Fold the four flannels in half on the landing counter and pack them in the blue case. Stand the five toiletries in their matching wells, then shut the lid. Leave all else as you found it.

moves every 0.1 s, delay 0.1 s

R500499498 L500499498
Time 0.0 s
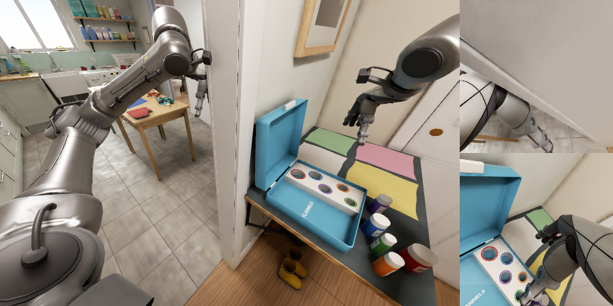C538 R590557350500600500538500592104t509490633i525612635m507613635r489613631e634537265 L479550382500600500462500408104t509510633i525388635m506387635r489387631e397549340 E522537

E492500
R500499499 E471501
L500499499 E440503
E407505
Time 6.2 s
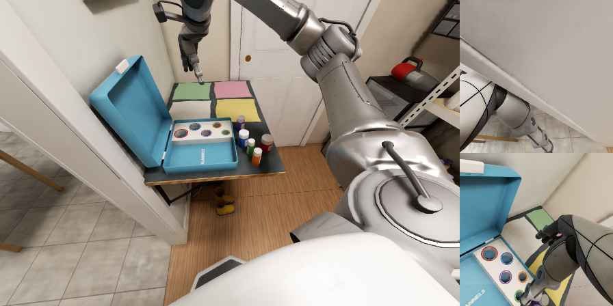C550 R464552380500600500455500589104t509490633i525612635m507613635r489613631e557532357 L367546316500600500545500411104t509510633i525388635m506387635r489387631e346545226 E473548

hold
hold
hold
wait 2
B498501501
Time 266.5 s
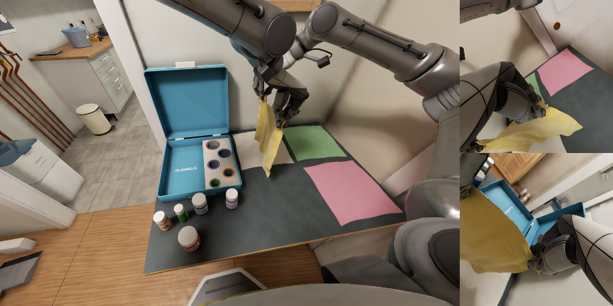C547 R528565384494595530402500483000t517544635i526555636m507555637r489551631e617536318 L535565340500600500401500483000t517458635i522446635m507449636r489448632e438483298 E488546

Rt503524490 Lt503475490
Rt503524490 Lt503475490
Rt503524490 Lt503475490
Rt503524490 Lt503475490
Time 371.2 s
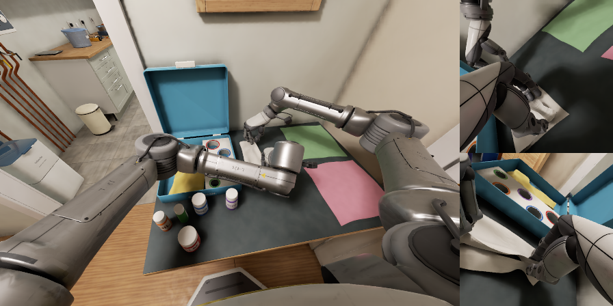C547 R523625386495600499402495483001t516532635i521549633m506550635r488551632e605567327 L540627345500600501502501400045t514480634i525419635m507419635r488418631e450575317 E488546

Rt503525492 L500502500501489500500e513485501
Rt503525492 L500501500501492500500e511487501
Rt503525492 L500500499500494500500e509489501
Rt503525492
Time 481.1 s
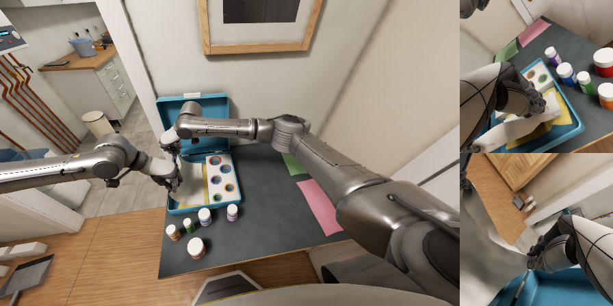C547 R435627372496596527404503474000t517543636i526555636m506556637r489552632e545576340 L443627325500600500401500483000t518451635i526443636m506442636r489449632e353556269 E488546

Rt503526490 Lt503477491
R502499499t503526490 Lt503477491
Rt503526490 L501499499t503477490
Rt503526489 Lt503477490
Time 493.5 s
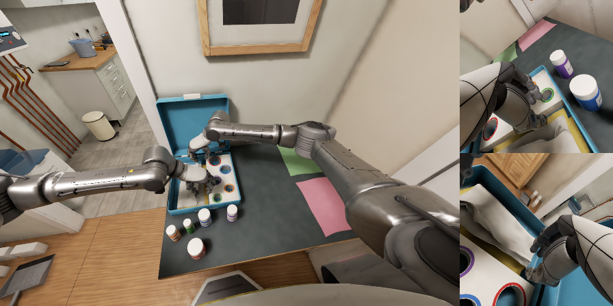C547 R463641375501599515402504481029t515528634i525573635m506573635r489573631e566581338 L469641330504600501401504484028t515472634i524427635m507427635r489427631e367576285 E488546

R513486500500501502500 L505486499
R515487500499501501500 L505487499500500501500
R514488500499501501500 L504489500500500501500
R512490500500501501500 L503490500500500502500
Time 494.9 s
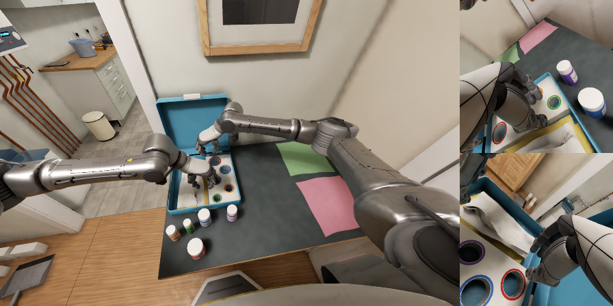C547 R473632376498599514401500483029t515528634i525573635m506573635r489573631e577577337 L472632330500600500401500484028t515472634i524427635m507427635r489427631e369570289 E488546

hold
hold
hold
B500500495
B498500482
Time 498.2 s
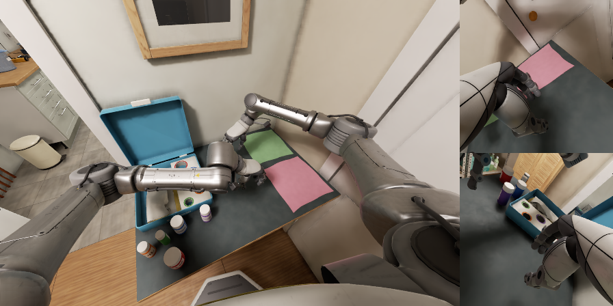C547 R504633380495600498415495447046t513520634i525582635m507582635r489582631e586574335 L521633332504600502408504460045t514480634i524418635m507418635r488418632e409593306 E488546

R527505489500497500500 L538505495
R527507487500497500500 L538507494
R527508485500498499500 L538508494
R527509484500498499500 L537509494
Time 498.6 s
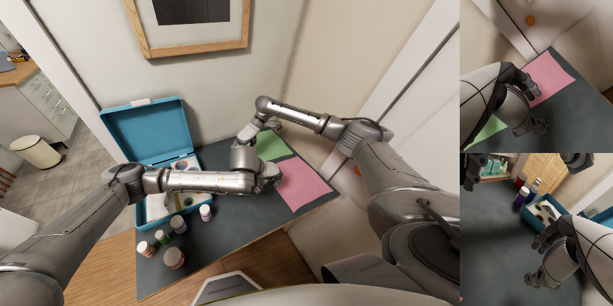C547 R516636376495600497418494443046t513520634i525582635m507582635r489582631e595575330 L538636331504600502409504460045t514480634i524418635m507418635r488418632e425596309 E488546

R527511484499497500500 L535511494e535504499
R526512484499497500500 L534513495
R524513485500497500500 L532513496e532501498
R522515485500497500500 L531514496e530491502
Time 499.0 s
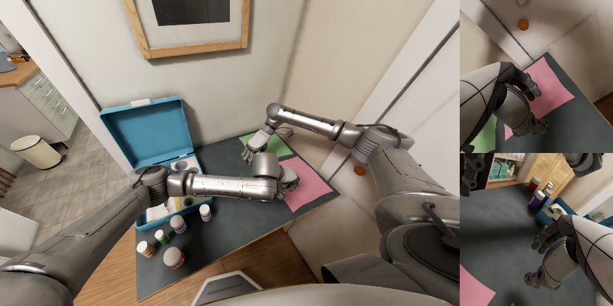C547 R529641369495600497420494440046t513520634i525582635m507582635r489582631e604577324 L554641329504600502409504460045t514480634i524418635m507418635r488418632e441598308 E488546

R520517486 L528516498e528483506
R518518488500499499500 L524519500e526482505
R514520491 L520521501e524484503
R511522492 L515521501e522486502
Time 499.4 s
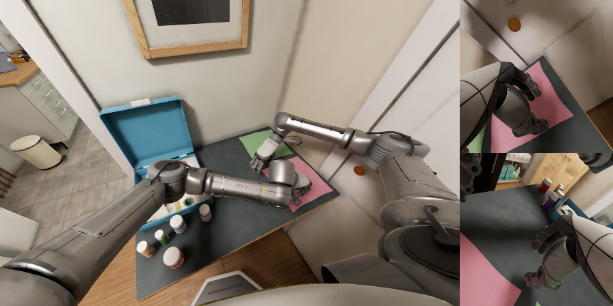C547 R538649364496600497422495438046t513520634i525582635m507582635r489582631e611579319 L567649328504600502409504460045t514480634i524418635m507418635r488418632e453592310 E488546

R507518494 L510518501e516495499
R505512496 L506512500
R502505497 L502506499
hold
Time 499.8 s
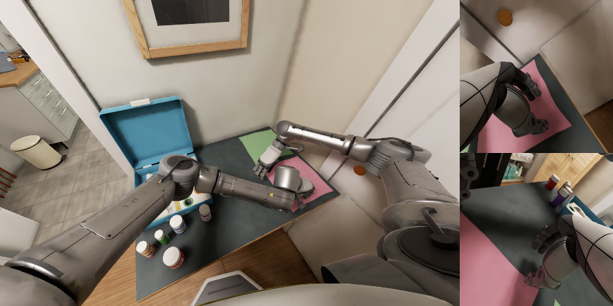C547 R542657362496600497422495438046t513520634i525582635m507582635r489582631e612582317 L572657329504600502409505460045t514480634i524418635m507418635r488418632e460589309 E488546

hold
R499499499 L499499499
hold
hold
L498499499
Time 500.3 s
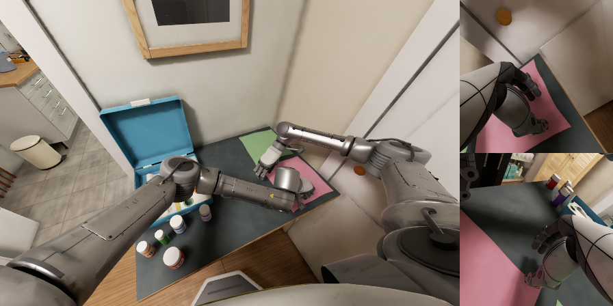C547 R542658361496600497422495438046t513520634i525582635m507582635r489582631e612582317 L573658329505600502409505460045t514480634i524418635m507418635r488418632e461590309 E488546

hold
R498499499
hold
hold
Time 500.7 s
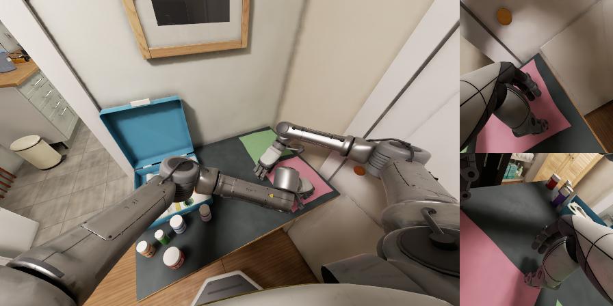C547 R542658362496600497422495438046t513520634i525582635m507582635r489582631e612582317 L573658329505600502409505460045t514480634i524418635m507418635r488418632e460590309 E488546

hold
R500503499 L499503498
R501507499 L499507498
R502507499 L499508499
R502505499 L499505499
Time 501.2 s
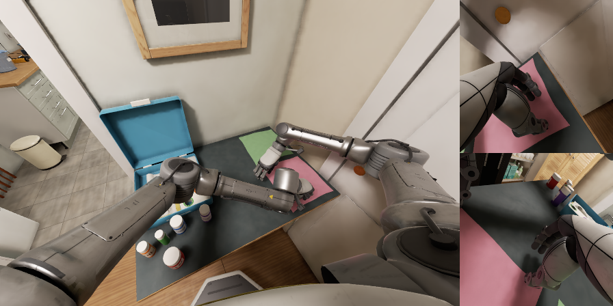C547 R542659362496600497422495438046t513520634i525582635m507582635r489582631e611583317 L573659329505600502409505460045t514480634i524418635m507418635r489418632e461591309 E488546

R500502499e497499503 L499502499
hold
hold
L499499498
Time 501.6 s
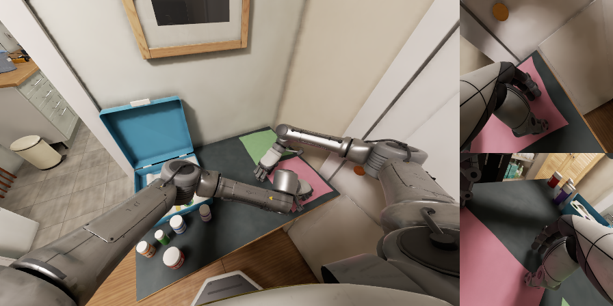C547 R543661362496600497422495438046t513520634i525582635m507582635r489582631e611583317 L572661329505600502409505460045t514480634i524418635m507418635r488418632e461592308 E488546

R500499499
R500500499 L499500499
R499501499 L499501499
R499502499
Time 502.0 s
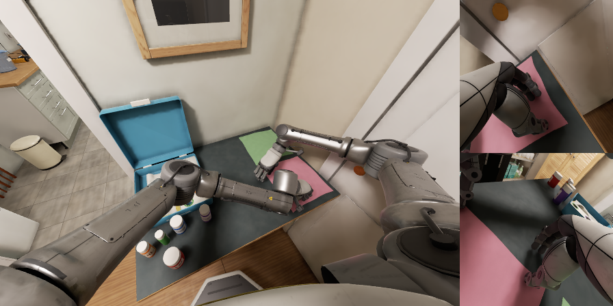C547 R543661362496600497422495438046t513520634i525582635m507582635r489582631e611583317 L572661329505600502409505460045t514480634i524418635m507418635r488418632e461593308 E488546

R499501499 L499501499
R499501498 L499501499
L499501499
L500502499
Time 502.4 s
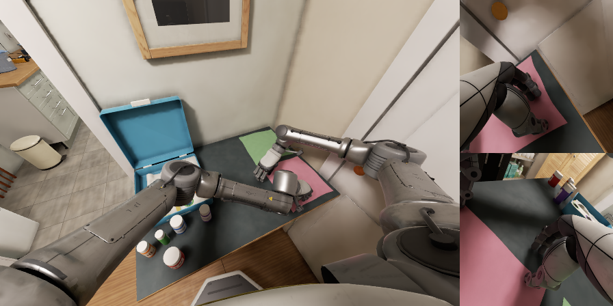C547 R543662362496600497422495438046t513519634i525582635m507582635r489582631e611584317 L572662329504600502409505460045t514480634i524418635m507418635r488418632e461593308 E488546

R500502499t500501500
L499501499
hold
hold
R497501498 L497501498
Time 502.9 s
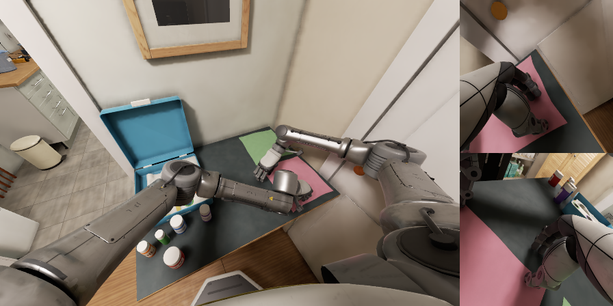C547 R543662362496600497422496438046t514520634i525582635m507582635r489582631e611584317 L573662329504600502409505460045t514480634i524418635m507418635r488418632e461593308 E488546

R494501496 L494501497
R490501495 L490501495t500502500
R486501494 L487500493
R482501493t501506500 L484500493t499506500
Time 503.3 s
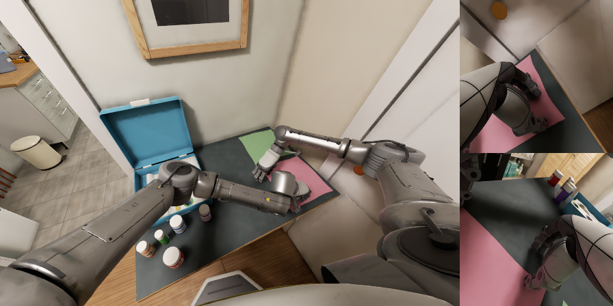C547 R540662361497600497422496438050t513515634i525582635m506582635r489582631e610584317 L570662328504600502409505460041t514476634i524418635m507418635r488418632e458593308 E488546

R481501491499499501500t501508500 L482500493t499506500
R480501491t501509500 L482500492t499506500
R481501491t502510499 L482500492
R482502491t502510499 L482501492t499505501
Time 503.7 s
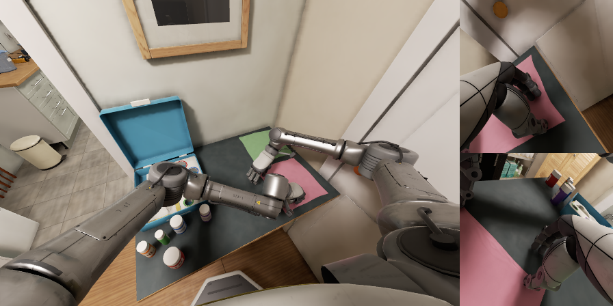C547 R533662358497600497422496438050t513516635i525582635m507582635r489582631e608585318 L563662325505600503409505460045t514480633i524418635m507418635r489418632e451595309 E488546

R481502491t502510499 L482500492t499504501
R481501490 L482500492
R480501490t502509499 L482501492e484499501
R481501491t502509499 L481501492
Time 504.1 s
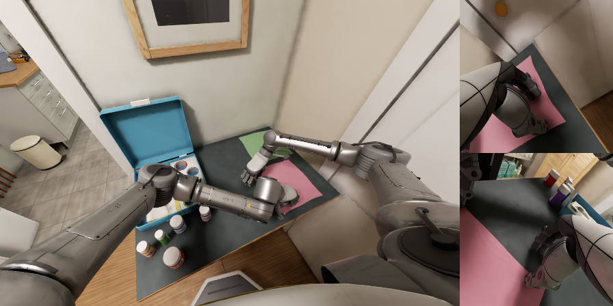C547 R526662355497600497422496437047t513519634i525582635m507582635r489582631e606587319 L556662323505600503409505460045t514480634i524418635m507418635r488418632e443597309 E488546

R481501491 L481501492
R481501491e491504505 L482501492
R481501492e491503505 L482501492t499505500
R481501492t501505500 L481501492
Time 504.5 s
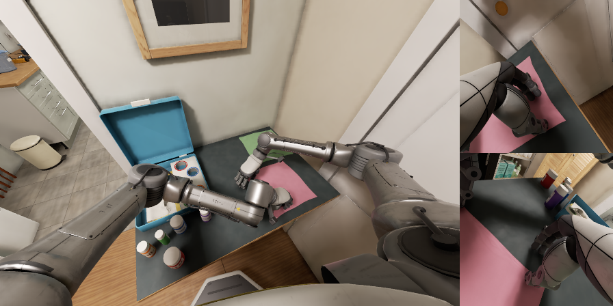C547 R519662353497600497422496437044t514522634i525582635m507582635r489582631e603588321 L548662320505600503409505460045t514479634i524418635m507418635r488418632e436597309 E488546

R481501491 L481501492
R481501490 L482501492
R481501491 L482501492
R481501491t501506499 L482501492t499505501
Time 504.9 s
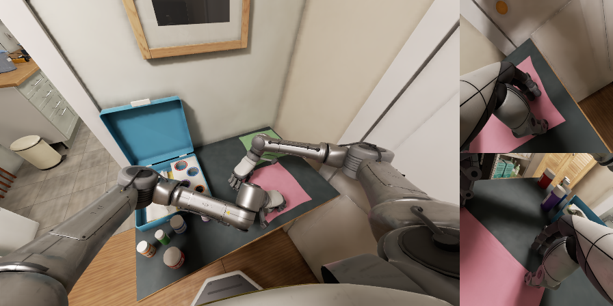C547 R511662350497600497422496437045t514520634i525582635m507582635r489582631e600590322 L541662317505600503409505460045t514480634i524418635m507418635r488418632e429599308 E488546

R481501491 L482501492
R482501491t501505499 L481501493
R481501491 L481501492
R481501491 L481501492t499506500e484497498
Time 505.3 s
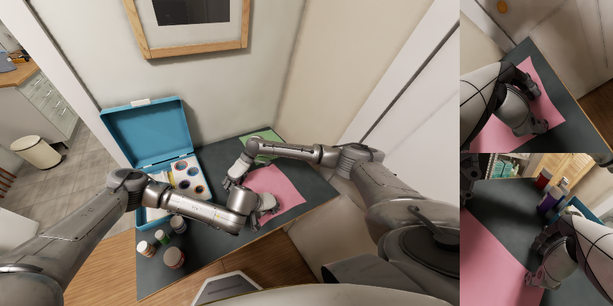C547 R504662347497600497422495437045t514521634i525582635m507582635r489582631e596591324 L534662314505600503409505460045t514480634i524418635m507418635r488418632e422599306 E488546

R481501491t501505500 L482501492
R481501491 L482501492
R482501491t501504500 L482501492
R482501491 L482501492
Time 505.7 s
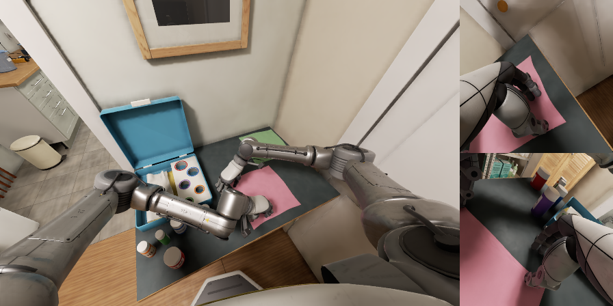C547 R497662344496600497422495437046t514520634i525582635m506582635r489582631e592593325 L527662311505600502409505460046t513481634i524418635m507418635r489418632e414599305 E488546

R481501491 L482501493
R483501492 L483501493t499504500
R485501493e490502503 L485501493
R488501494 L489501495t499503501
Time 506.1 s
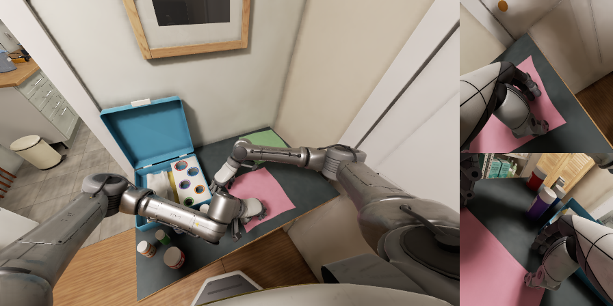C547 R491662341497600497422496437045t513519634i525582635m507580635r489582631e587595326 L520662308505600503409505460047t513481634i524418635m507418635r488418632e408600302 E488546

R489501494t501506499 L492501496
R491501495m499504500 L494501497t499503501
Rm499505500
Rm499506501r499502500 Lt499506500
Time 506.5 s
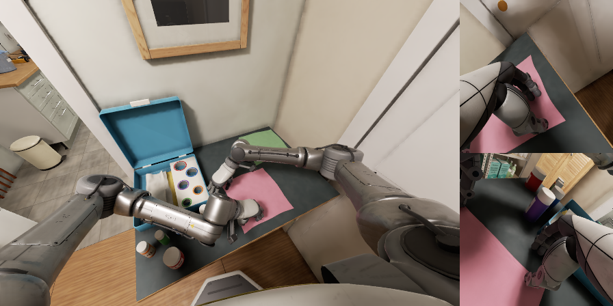C547 R488662341495600497422495437044t514520634i525582635m507578635r489581631e585595327 L517662307505600502409505460044t514478634i524418635m507418635r488418632e404599301 E488546

R495501497m499506501
Rm499506501 Lt499507500
Rr500501500 L498501499
Rt501505500
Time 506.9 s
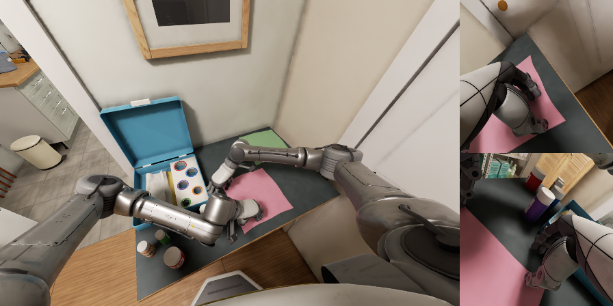C547 R488662340496600497422495437046t514520634i525582635m507583636r488583631e585595327 L517662307505600502409505460045t514479634i524418635m507418635r488418632e404600301 E488546

Lt499506500
Rr500499500
R498500498t500502500i500498500m500497499r500497500 L499500499t500499500i500502500m500503500r500503500
R500498499500501500500t500501500i500495500m500494499r500495500 L500497500t501496500i500504500m500505500r500505500
R504494501t500500499r500495500 L502494501i500504500m500505500r500505500
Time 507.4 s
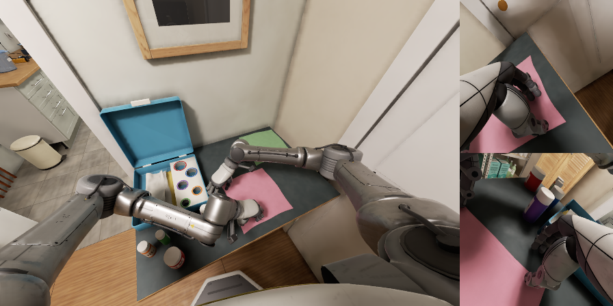C547 R488662340496600497422495437046t514520634i525581635m506584636r488582631e585595327 L517662307504600502409505460046t513481634i524419635m507419635r489419632e405600301 E488546

R509489504500502500500t500499500i500496500m500495500r500496500 L505490502500500501500t501496500i500504500
R513488506500503499500t500502500i500499500m500501500r500496500 L507488502499500501500t500499500i501500500r500503500
R515490507500503499500t501509499i500497499m501500500 L509489503t500493499i500503500m500502500r500505500
R516492509501504499500t500501500i500499500m500498500r500501500 L511491504t500499500i500501500m500501500r500499500
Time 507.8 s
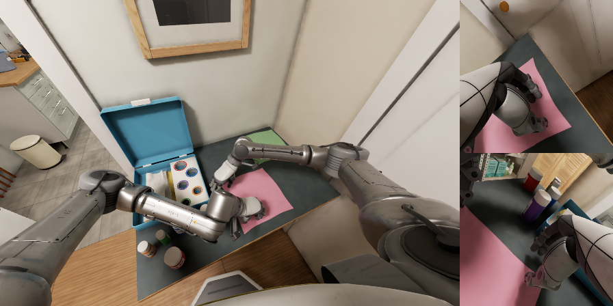C547 R492659342497600497420496440040t514521634i525576635m506578635r489576631e589593327 L520659308504600501409504460037t514476634i525423635m507424635r489424632e407597304 E488546

R518495510501505499500t500502500r500501500 L511495505500500501500t500497500i500502500m500501500r500498500
R519497511500505499500t500504500i500498500m500499500r500501500 L511497506t500501500i500499500m500499500e513493508
R519497512500505499500t500499500i500501500 L512498505e513494507
R520498514500505499500t500501500i500499500m500499500 L512498505t500501500
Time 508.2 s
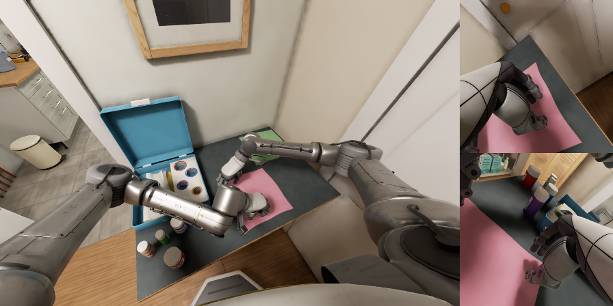C547 R499656347498600498416497446034t515526634i525575635m506576635r489576631e596590325 L525656311503600501409503460032t515473634i525425635m507425635r489424632e413594307 E488546

R519498513500505500500t500499500i500501500 L512498505500500500500
R519499512501505500500i500501500 L512498506
R519499512501505499500 L513499506i500501500
R517500511500505499500 L512500505500500501500
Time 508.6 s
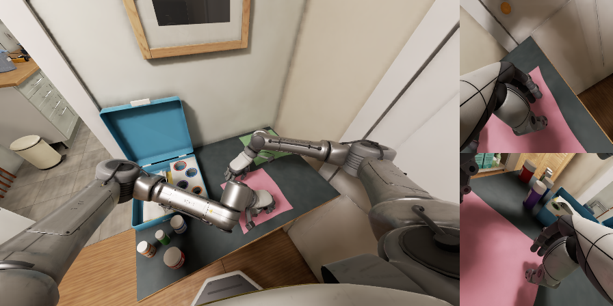C547 R508656353498600498412497452033t515526634i525575635m506576635r489576631e601588322 L530656314502600501409502460034t515474634i525424635m507424635r489424632e418592309 E488546

R513503509500505499500 L510502504
R510505507501504499500 L507505504
R507505504 L505506502
R504505502500501500500 L503505501
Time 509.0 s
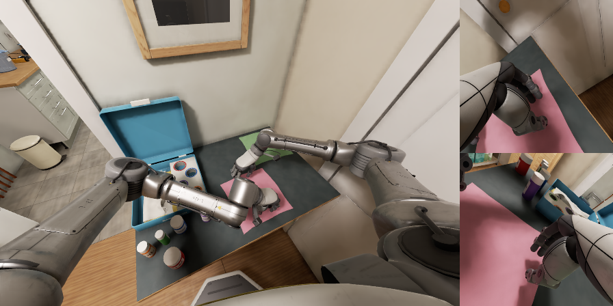C547 R515657358499600499409499459034t515526634i525576635m506575635r489576631e604587321 L535657316501600500408501460034t514474634i525425635m507424635r489424632e423592310 E488546

R501502500500501500500
hold
R499499499
hold
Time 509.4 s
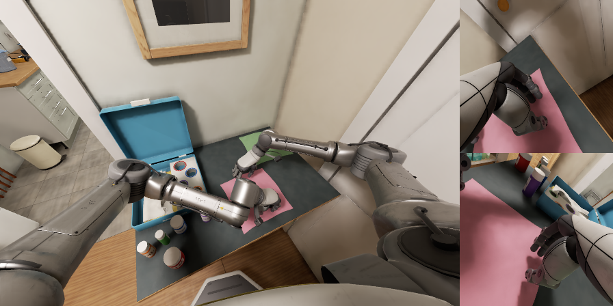C547 R516659359499600499408499460034t515526634i525576635m506575635r489576631e605587320 L536659317501600501409501460034t514474634i525425635m507424635r489424632e425593310 E488546

R500500499 L499501499
R501503499 L499504499
R502505500 L499505499
R502505500 L500505499
R501504500 L500504498
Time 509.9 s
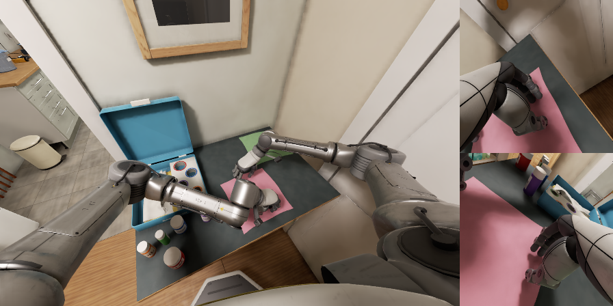C547 R517660359499600499408499460034t515526634i525576635m506575635r489576631e605588320 L536660317501600501409501460034t514474634i525425635m507424635r489424632e425595309 E488546

Re498498502
hold
L499499499
hold
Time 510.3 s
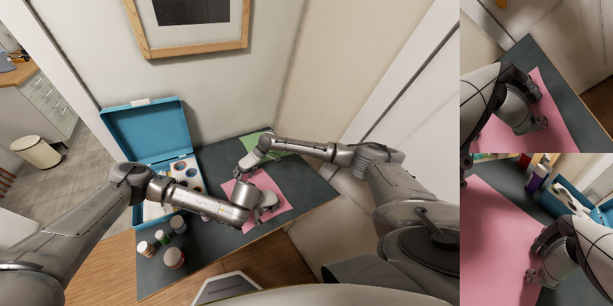C547 R517662359499600499408499460034t515526634i525576635m506575635r489576631e604588320 L536662317501600500409501460034t514474634i525425635m507424635r489424632e425596309 E488546

hold
R499501499 L499501499
R499502498 L499503499
R499503498 L499503499
R499502499 L499502499
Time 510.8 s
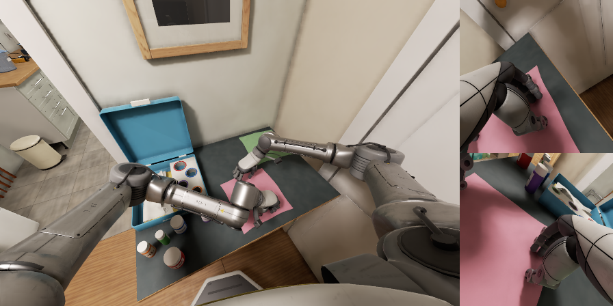C547 R517663359499600499409499460034t515526634i525576635m506575635r489576631e604588320 L536663317501600500409501460034t514475634i525425635m507424635r489424632e425596309 E488546

R500503499t500502500i500499500r500498500 L499503499
Rt500507499i500496499m500498499r500495500 Li500499500
Rt501513498i499493499m500497499 Lt500501500
Rt501514497m500497499 Lt500496500i500502500m500502500r500504500
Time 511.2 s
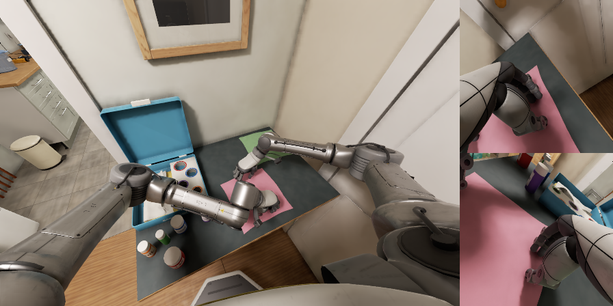C547 R517663360499600499408499460031t515526634i525573635m506574634r489573631e604589321 L536663317501600501408501460034t514474634i525425635m507424635r489424632e425596309 E488546

Rt501511498m500498500r500498500 L499502499t501491498i500505499m500503499r500505500
R498503498t500507499r500498500 L499502499t501485497i499507499m500504499
Rt500504500i501501501r500498500 Lt501487497r500503500
Rt500503500i501502501m500500501 Lt499507502i500497501m500497501r500496500
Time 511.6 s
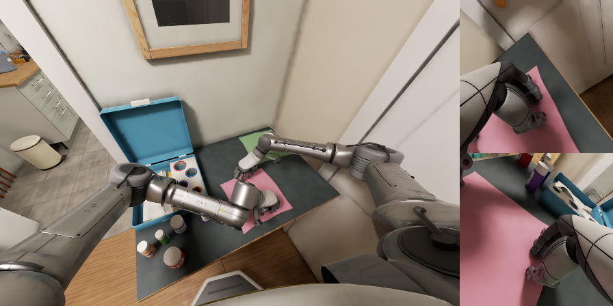C547 R517663360500600500408499460024t515530633i524569634m506572634r489570631e604588321 L536663317501600501408501460021t516464632i524427635m507428634r489429632e425596309 E488546

Rt500502500r500498500 Lr500495500
Rt500502500 Li501495501
Rt500502500 Lt499506501
Rt500502500r500499500 Lt499507501i501495501
Rt500501500 Lt499508501
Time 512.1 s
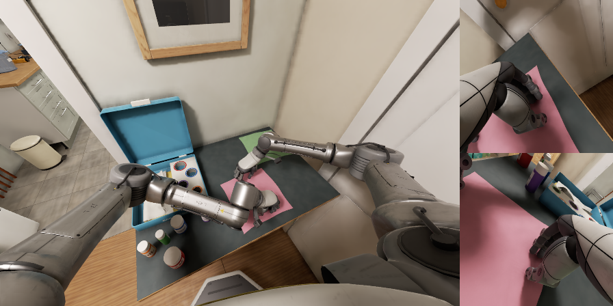C547 R517663360500600500408499460026t515529634i525570635m506571635r489567631e604588321 L536663317502600501409502460028t515470633i525426635m507425635r489424632e425597309 E488546

R499503498500500500500i500502500 L499503499i501495501
R498502498 L499503499500500499500t499508501i501494501
Lt499508501
R499502498500500500500 L498503499t498509501
hold
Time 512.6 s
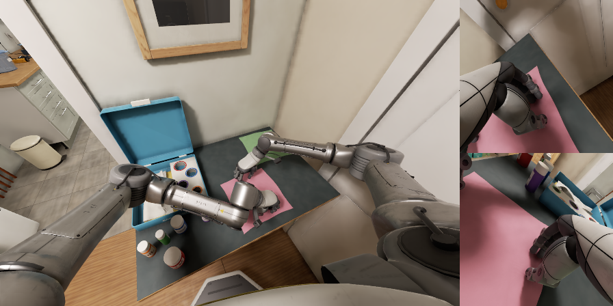C547 R517663360500600500408500460027t515528634i525571635m506571635r489567631e604588321 L536663317502600501409502460031t515472633i525424635m507424635r489424632e424597309 E488546

R499503499 Lt498509502
Lt498510502
hold
Lt498511501
